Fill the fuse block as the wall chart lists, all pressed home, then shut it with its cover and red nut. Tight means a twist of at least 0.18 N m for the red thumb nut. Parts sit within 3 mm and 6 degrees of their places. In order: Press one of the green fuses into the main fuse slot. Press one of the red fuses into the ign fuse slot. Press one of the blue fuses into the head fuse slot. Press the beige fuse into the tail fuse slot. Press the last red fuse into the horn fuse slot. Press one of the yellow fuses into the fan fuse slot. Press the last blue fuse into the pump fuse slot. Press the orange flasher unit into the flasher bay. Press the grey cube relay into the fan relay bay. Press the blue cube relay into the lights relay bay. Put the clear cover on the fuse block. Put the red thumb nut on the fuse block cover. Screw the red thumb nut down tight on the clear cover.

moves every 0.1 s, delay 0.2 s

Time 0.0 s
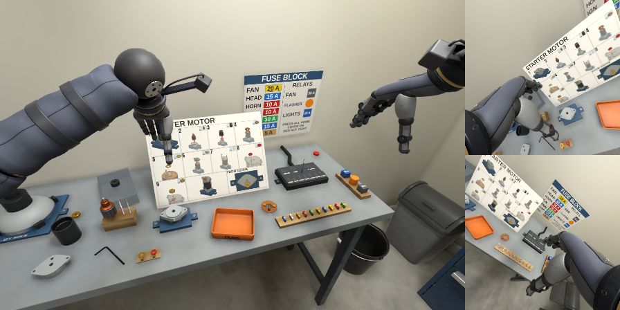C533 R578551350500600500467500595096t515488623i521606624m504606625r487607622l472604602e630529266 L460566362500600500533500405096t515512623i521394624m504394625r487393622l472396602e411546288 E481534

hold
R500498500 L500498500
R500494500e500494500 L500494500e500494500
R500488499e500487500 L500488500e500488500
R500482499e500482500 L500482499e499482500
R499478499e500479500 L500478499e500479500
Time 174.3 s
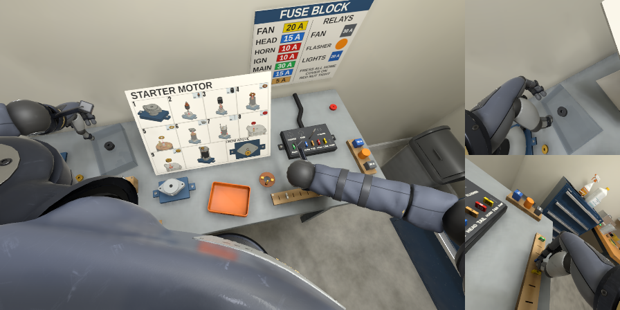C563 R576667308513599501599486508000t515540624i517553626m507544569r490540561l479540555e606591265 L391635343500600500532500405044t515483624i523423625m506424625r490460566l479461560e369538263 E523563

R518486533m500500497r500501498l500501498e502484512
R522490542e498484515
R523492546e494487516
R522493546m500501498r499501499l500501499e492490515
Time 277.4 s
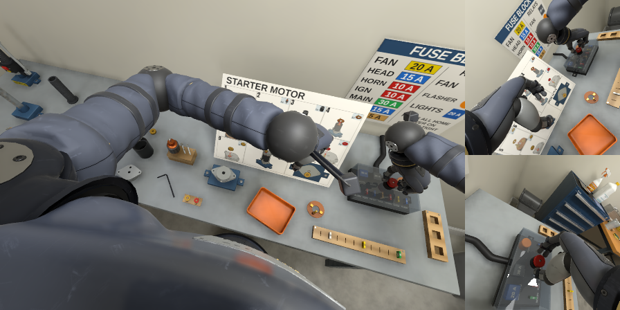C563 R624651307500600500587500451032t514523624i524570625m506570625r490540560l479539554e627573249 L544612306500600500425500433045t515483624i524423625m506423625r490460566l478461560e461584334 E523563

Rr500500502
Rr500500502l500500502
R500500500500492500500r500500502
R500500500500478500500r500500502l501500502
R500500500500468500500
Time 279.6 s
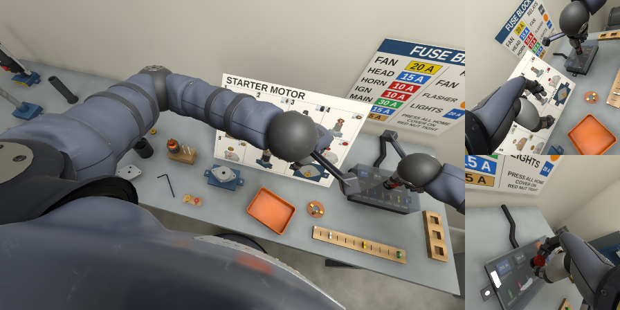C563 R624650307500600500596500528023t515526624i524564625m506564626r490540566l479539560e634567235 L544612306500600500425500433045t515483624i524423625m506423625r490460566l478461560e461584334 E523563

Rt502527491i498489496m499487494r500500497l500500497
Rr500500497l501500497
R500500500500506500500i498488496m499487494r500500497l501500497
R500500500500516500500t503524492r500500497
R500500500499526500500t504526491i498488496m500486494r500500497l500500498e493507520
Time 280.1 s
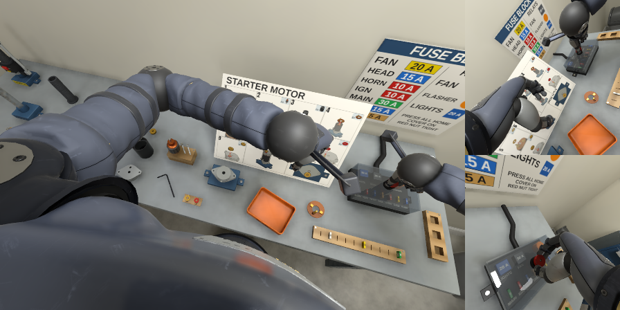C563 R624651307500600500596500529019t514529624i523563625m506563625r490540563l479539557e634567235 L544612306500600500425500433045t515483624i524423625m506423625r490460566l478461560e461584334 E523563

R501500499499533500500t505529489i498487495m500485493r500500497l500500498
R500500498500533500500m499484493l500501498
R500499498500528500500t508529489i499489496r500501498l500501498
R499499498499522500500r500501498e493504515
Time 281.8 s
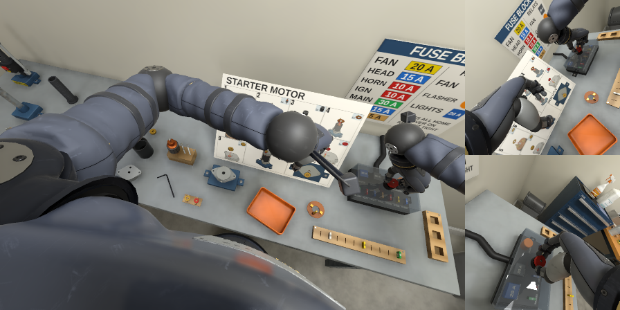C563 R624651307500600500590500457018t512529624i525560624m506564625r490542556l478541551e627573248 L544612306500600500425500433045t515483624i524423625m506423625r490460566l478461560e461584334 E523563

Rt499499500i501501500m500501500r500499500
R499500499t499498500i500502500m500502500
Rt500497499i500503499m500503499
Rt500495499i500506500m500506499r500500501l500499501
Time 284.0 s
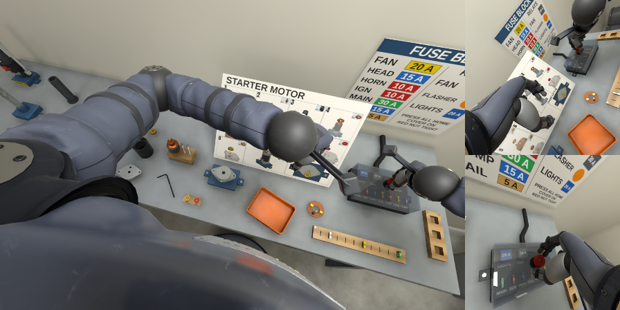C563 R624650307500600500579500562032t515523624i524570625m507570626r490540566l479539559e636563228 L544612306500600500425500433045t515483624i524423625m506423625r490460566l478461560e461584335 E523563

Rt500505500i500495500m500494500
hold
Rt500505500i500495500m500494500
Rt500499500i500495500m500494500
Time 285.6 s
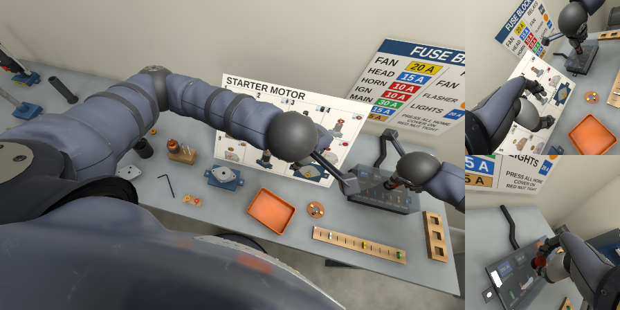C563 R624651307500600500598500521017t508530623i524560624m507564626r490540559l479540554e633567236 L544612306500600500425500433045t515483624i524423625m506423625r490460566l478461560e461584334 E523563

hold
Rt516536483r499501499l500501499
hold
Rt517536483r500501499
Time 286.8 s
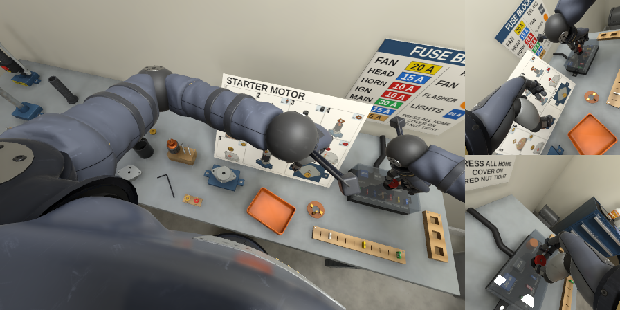C563 R624651307500600500599500485016t514531623i524561624m503562625r490543556l478542551e630571244 L544612306500600500425500433045t515483624i524423625m506423625r490460566l478461560e461584334 E523563

hold
hold
R500499501500501500500
hold
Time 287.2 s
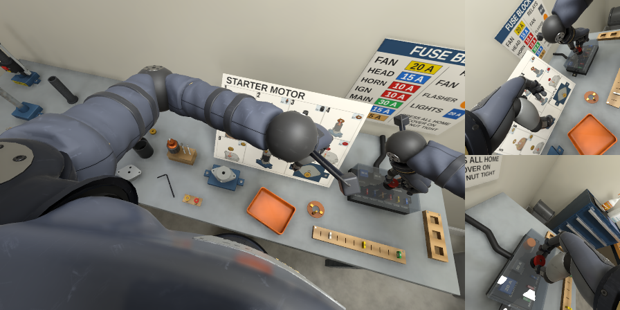C563 R624651306500600500597500474018t515529624i524563625m509562625r490543556l478542551e629572245 L544612306500600500425500433045t515483624i524423625m506423625r490460566l478461560e461584334 E523563

hold
R500499502501506500500
R500499502501511500500
R500500502500511500500
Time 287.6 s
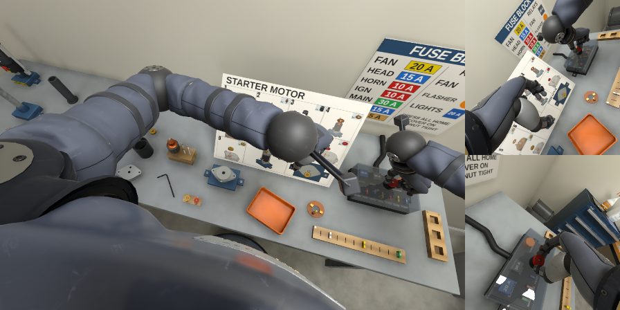C563 R624651306500600499596500473018t516529624i523563625m510562625r490543556l478542551e629572246 L544612306500600500425500433045t515483624i524423625m506423625r490460566l478461560e461584334 E523563

R500499502500508500500
R500499502500505500500
Rt514537482m495479489
hold
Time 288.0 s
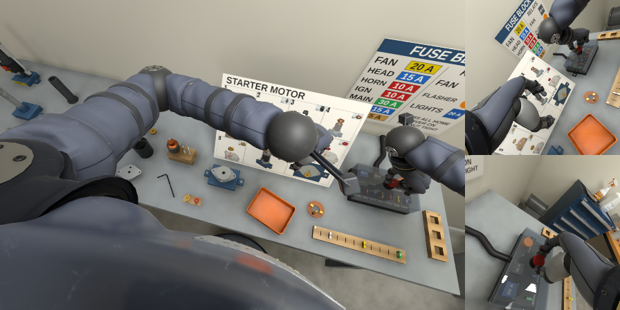C563 R624651306500600499592500461018t513530624i523562625m510562625r490543556l478542551e628573247 L544612306500600500425500433045t515483624i524423625m506423625r490460566l478461560e461584334 E523563

hold
hold
R500499502500508500500
R500499501500516500500
R500499501500517500500t516537482m494478488
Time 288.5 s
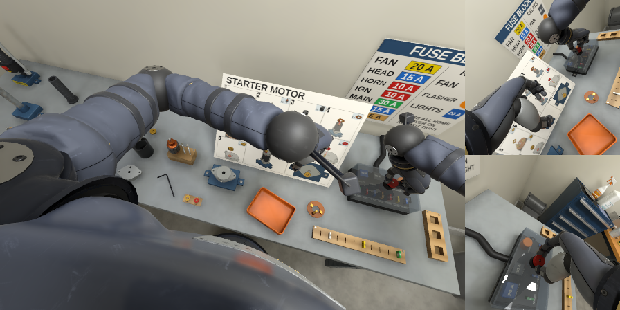C563 R624651306500600499591500459018t513530624i523562625m511562625r490543556l478542551e628573248 L544612306500600500425500433045t515483624i524423625m506423625r490460566l478461560e461584335 E523563

R500499501500515500500
R500499501501509500500t519537481m494477487
hold
Rm496478488
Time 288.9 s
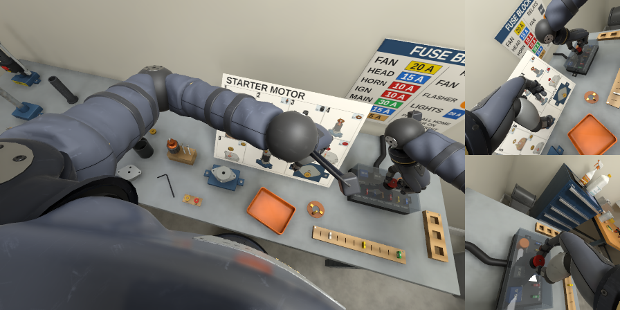C563 R624651306500600499580499440017t511530623i523562625m511563625r490543556l478542551e626575250 L544612306500600500425500433045t515483624i524423625m506423625r490460566l478461560e461584334 E523563

Rm499483492
Ri497480492m502490496
Ri497478491m503497499
R501500501500500500500t517536482m502495498
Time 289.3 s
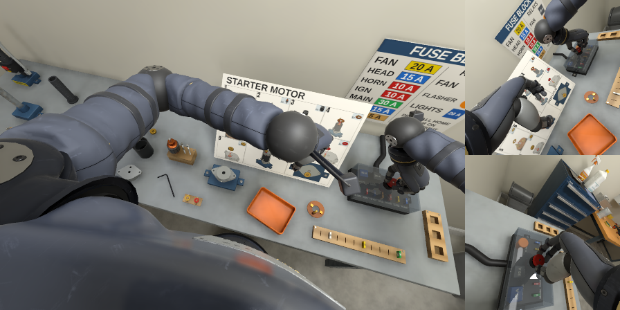C563 R623651306500600500579500439013t513531623i523564626m502555622r490543556l478542551e626576251 L544612306500600500425500433045t515483624i524423625m506423625r490460566l478461560e461584335 E523563

Ri496477490m501492496
hold
hold
Rt513530486i494480492m501493497
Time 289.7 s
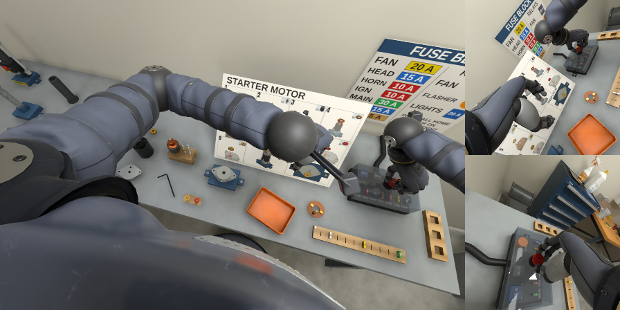C563 R623651306500600499580500440014t515532623i526564626m504557623r490543556l478542551e626576251 L544612306500600500425500433045t515483624i524423625m506423625r490460566l478461560e461584335 E523563

Rt506513496i497491497m500497499
Rt500499500i499500500m500501500
Rt500498500i500502500m500502500
Rt501498500i500503500m500503500
Rt502497500i501504500m500504500
Rt502491500i499509500m500514501r500498504l500498502
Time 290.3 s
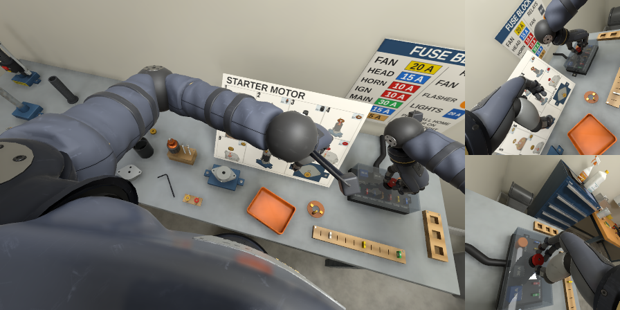C563 R623651306500600499579500439017t514529623i527565626m504557623r490543556l478542551e626576251 L544612306500600500425500433045t515483624i524423625m506423625r490460566l478461560e461584335 E523563

Rt501488501i498508500m501519502r500499503l501497503
Rt500492501i497505500m502517502r500498506l501498505
Rt500497501m502506501r500499504
R499500499m501499500r500500504l500500503
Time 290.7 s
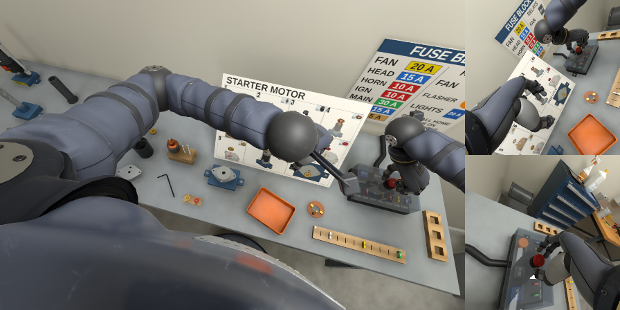C563 R623651306500600500579500439037t515521624i526574626m504571624r490542559l478540553e625576251 L544612306500600500425500433045t515483624i524423625m506423625r490460566l478461560e461584334 E523563

Rt500501500r500500502
Rm500498500r500500502l500500502
Rr500500502
Rr500500502l500500502
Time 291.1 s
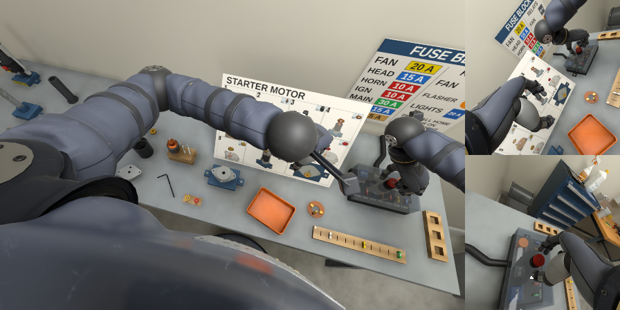C563 R623651306500600500579500439043t515518625i524575626m506576625r490541564l479539558e626576251 L544612306500600500425500433045t515483624i524423625m506423625r490460566l478461560e461584334 E523563

R500500500500499500500t500503500i500497500m500498500r500499501
R501500500500484500500t500504500m500499500
R502499500500464500500t501516497i499492498m500493498r500500498l501501498
R501499500500453500500t500501500i499498500m500499500r500500501l501500500e515484475
R500500499500450500500t501512497i499493499m500494499r500500499l500500499
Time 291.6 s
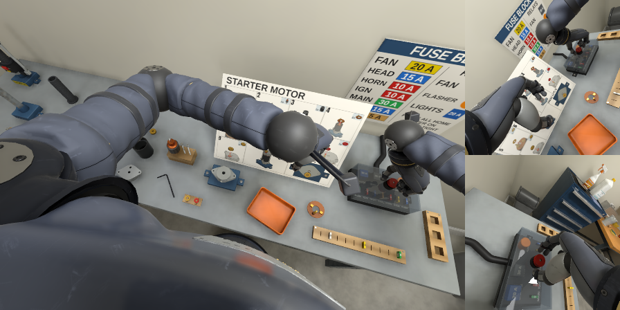C563 R624651306500600500589500454037t515521625i524572625m506574625r490540566l478539560e626575249 L544612306500600500425500433045t515483624i524423625m506423625r490460566l478461560e461584334 E523563

R501500499500450500500t499495501i500502501m500500501r500500501l500500501
R500500500501452501500
R501500499501468500500e508488476
R500500499500488500500
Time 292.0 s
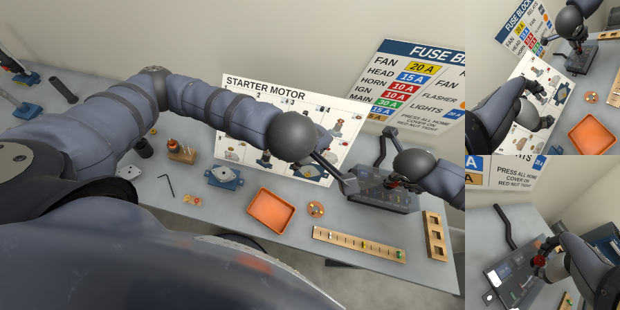C563 R624651307500600499598500518026t517527624i523567625m506569624r490540565l479539559e633569237 L544612306500600500425500433045t515483624i524423625m506423625r490460566l478461560e461584334 E523563

R500499501500498500500t499500500
Rt500501500
Rt500504500i500497500m500498500
Rt500506500i500494500m500495500
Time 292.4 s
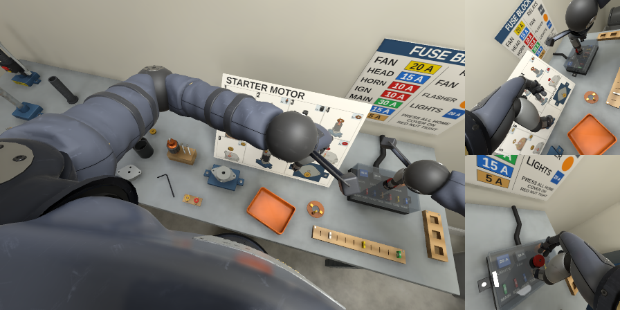C563 R624651307501600500589500545033t515522625i523571626m506570625r490541566l479539560e635566231 L544612306500600500425500433045t515483624i524423625m506423625r490460566l478461560e461584334 E523563

hold
Rt500505500i500494500m500495500
Rt500500499i500494500m500495500
Ri500499499m500495500
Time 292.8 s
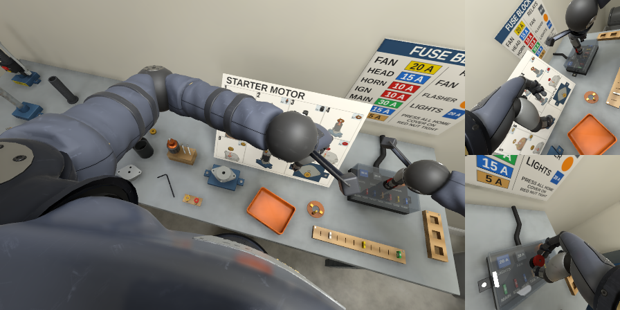C563 R624651307501600500589500545024t515527625i523565626m506566625r490541566l479539560e635566231 L544612306500600500425500433045t515483624i524423625m506423625r490460566l478461560e461584335 E523563

Ri500500499m500495500
Rt501517496i499491497m500495497r500500499l500500499
Rt503533489i498482495m499488494r500500497l500500497
Rm499488494l501500497
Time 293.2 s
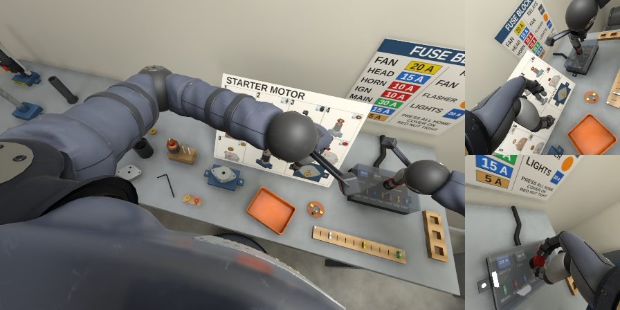C563 R624651307501600500589499545022t515526624i524564625m506562626r490541566l479539560e635566231 L544612306500600500425500433045t515483624i524423625m506423625r490460566l478461560e461584334 E523563

R499500500500501500500t504534486i497481493m499486493r500500497
R500500500500509500500t505536484i496479491m500485492r500500497l501501498
R500500500500520500500l500500498
R500500500500525500500r500500497l500500498
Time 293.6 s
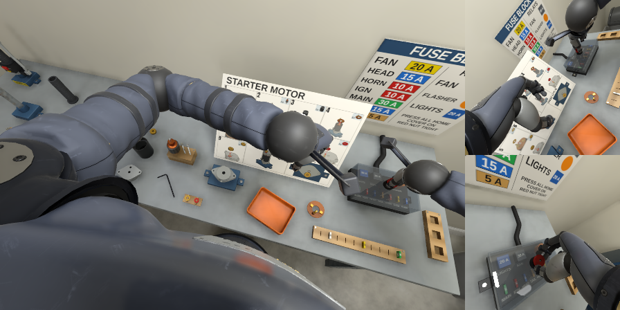C563 R624651307501600500591499542017t514530624i525563626m505561625r490540562l479539556e635566231 L544612306500600500425500433045t515483624i524423625m506423625r490460566l478461560e461584334 E523563

R499500500500524500500t507535485i495481493m499485493l500500498
R500500500500519500500t510535484m498484492r500501497l500501498e495504515
R500500499499514500500t513539480i495480491m498480490l500501498
R500500498499508500500t516543477i495478490m498478488r499501498
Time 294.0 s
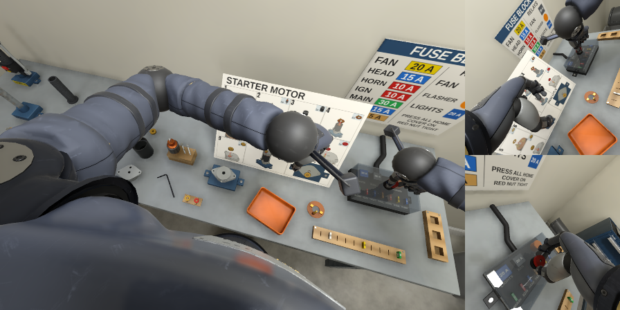C563 R624651307500600500600500509016t508530623i525560625m507563625r491540559l479540554e632569237 L544612306500600500425500433045t515483624i524423625m506423625r490460566l478461560e461584334 E523563

Rt518544475i494477489m498477487l500501499
R499500499500501500500m496476487r499501499l500501499
Rt519544475
hold
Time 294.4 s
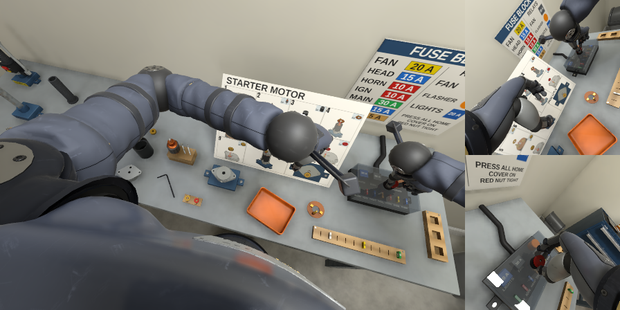C563 R624651306500600500600500500014t508532623i528559625m507562625r490541557l478541552e631570240 L544612306500600500425500433045t515483624i524423625m506423625r490460566l478461560e461584334 E523563

Rt519544474i491477488r500501499
hold
R500500499500506500500t520544474i492476488
R500499499500513500500
R500500499500515501500t522545473
R499500499500514501500
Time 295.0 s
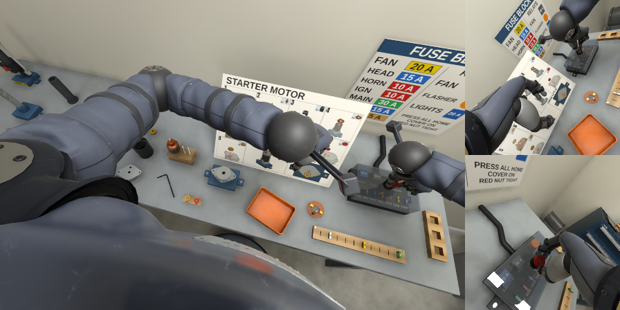C563 R624651307501600500600499497015t508531623i525560625m507563625r490543556l478542551e631571241 L544612306500600500425500433045t515483624i524423625m506423625r490460566l478461560e461584334 E523563

R499499498500509500500
hold
hold
R499499499500500500500
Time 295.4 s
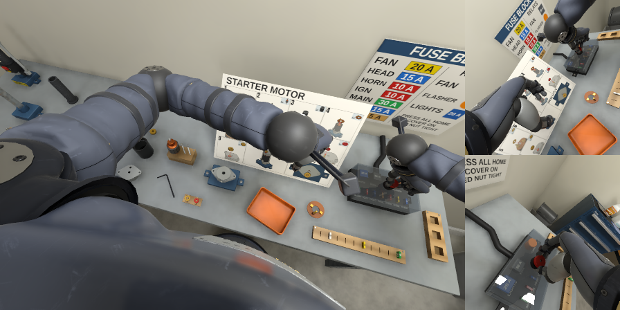C563 R624651307500600500598500480015t507531623i524560625m507563625r490543556l478542551e629572243 L544612306500600500425500433045t515483624i524423625m506423625r490460566l478461560e460584334 E523563

hold
hold
hold
Rt518533486i497481492m498482491
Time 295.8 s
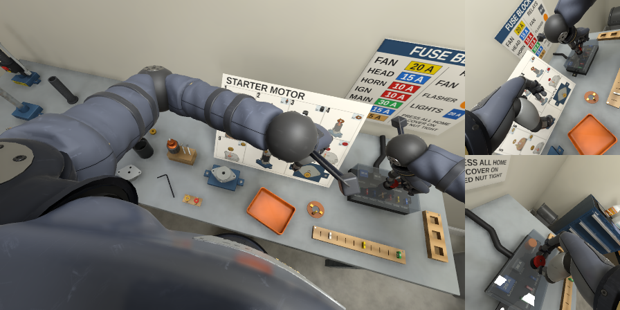C563 R624651307500600500598500481015t507531623i524560625m507563625r490543556l478542551e629572243 L544612306500600500425500433045t515483624i524423625m506423625r490460566l478461560e461584334 E523563

Rt506511498i499494498m499494498
Rt500499500i499501500m500501500
Rt500498500i499503500m500502500
Rt501497500i499503500m500503500
Rt502496500i499504500m500504500r500500501
R500500500t505488500i500513500m500512500r500497503l500500503
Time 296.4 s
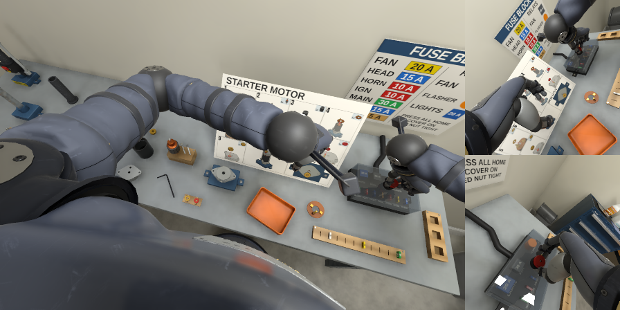C563 R624651306500600500598500481020t506529623i525563625m507565625r490543556l478542551e629572243 L544612306500600500425500433045t515483624i524423625m506423625r490460566l478461560e461584334 E523563

Rt506489501i500516500m499510500r500498506l500499503
Rt505493501i500510500r500499504l501498506
Rt504498501i499502500r500500503l500499503
Rr500500502l500500503
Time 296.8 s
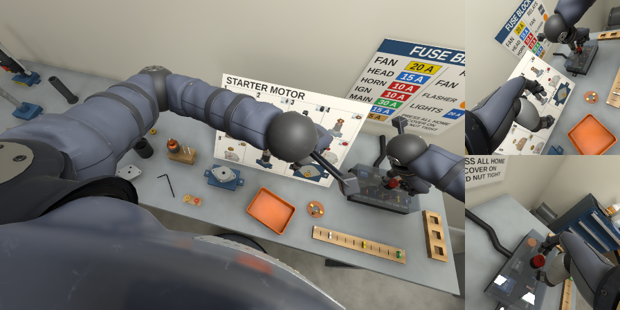C563 R624651306500600500598500480042t511519624i524575625m507575625r490540559l478541553e630572244 L544612306500600500425500433045t515483624i524423625m506423625r490460566l478461560e461584334 E523563

Ri500498500r500500502l500500502
R500498500r500500502
R500492500500502500500r500500502
R501484499r500500502l501500501
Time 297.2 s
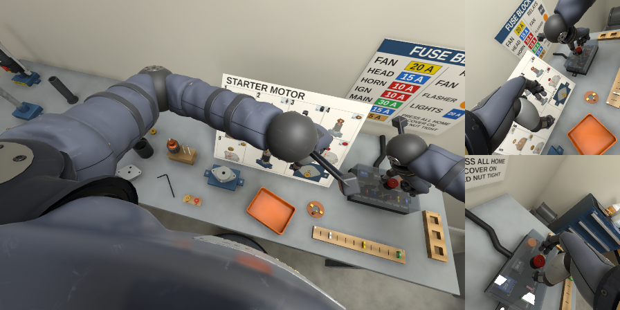C563 R624651307500600500598500480045t515517625i524577625m506577625r490540563l478540558e629572244 L544612306500600500425500433045t515483624i524423625m506423625r490460566l478461560e461584334 E523563

R504476495500499500500r500500502
R509471489500496500500l501499501
R518474481500493500500
R526478474499491500500
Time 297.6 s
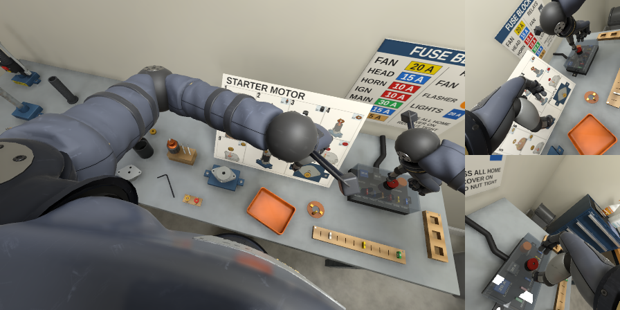C563 R625644305500600500598500479045t515517625i524577625m506577625r490540565l479540559e631570241 L544612306500600500425500433045t515483624i524423625m506423625r490460566l478461560e461584334 E523563

R528481470499490501500
R529482469500489500500
R529482469501489500500
R529482470500489500500
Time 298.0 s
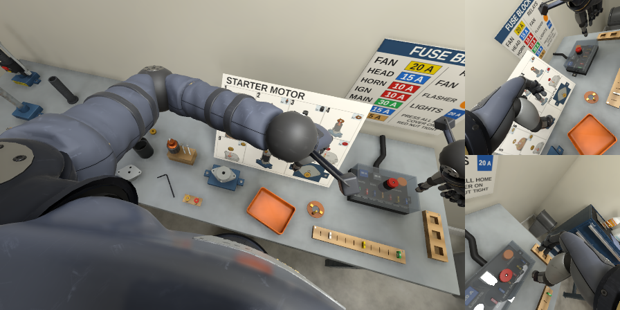C563 R636633294500600499600500494045t515517625i524577625m506577625r490540566l479539560e636562226 L544612306500600500425500433045t515483624i524423625m506423625r490460566l478461560e460584334 E523563

R529482470500489500500
R527483472500490500500
R521487478500493500500
R514492486500496500500
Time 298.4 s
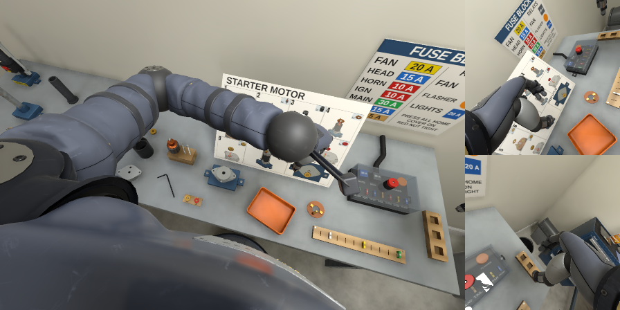C563 R649625281500600500599500511045t515517625i524577625m506577625r490540566l479539560e636553204 L544612306500600500425500433045t515483624i524423625m506423625r490460566l478461560e461584334 E523563

R506496494500498500500
hold
hold
hold
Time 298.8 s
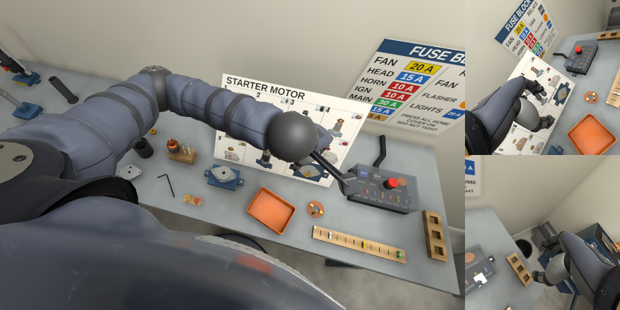C563 R654622275500600500599500517045t515517625i524577625m506577625r490540566l479539560e634549194 L544612306500600500425500433045t515483624i524423625m506423625r490460566l478461560e461584334 E523563

hold
hold
R500500500
hold
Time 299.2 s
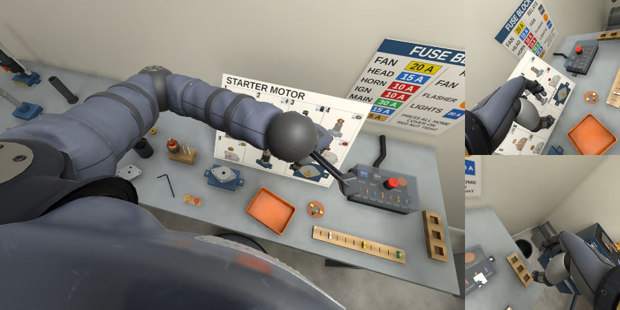C563 R654622275500600500599500517045t515517625i524577625m506577625r490540566l479539560e634549194 L544612306500600500425500433045t515483624i524423625m506423625r490460566l478461560e461584334 E523563

hold
hold
hold
hold
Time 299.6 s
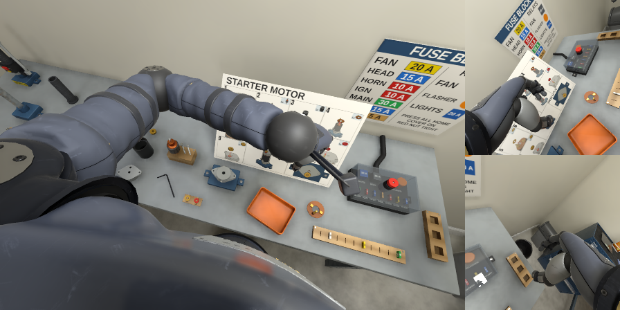C563 R654622275500600500599500516045t515517625i524577625m506577625r490540566l479539560e634549194 L544612306500600500425500433045t515483624i524423625m506423625r490460566l478461560e461584334 E523563

done
